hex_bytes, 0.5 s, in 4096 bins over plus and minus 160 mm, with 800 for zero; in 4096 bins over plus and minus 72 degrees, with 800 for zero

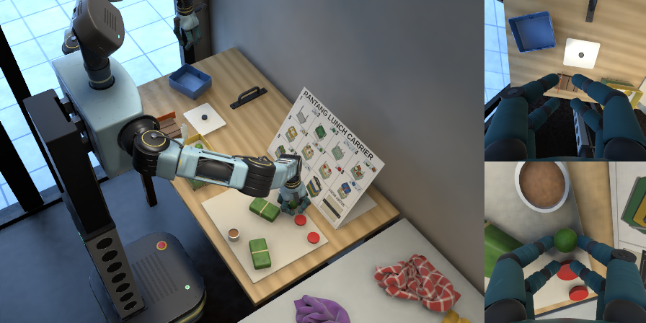R 184 1479 981, 14 99 -9, 97 -12 23, 25, tips 19 -20 130, 19 21 131, -19 14 128, -19 -14 128. L -194 1166 1492, 0 100 0, 68 0 -74, 15, tips 19 15 131, 19 -15 131, -19 -15 131, -19 15 131. Base. Camera 2312, 0 78 63, 100 0 0

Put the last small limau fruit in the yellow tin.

9926934218297D5974E868007C781A80086382A80086A825800796825800800800800800800DE3800800800800800800800800800800800800800800800
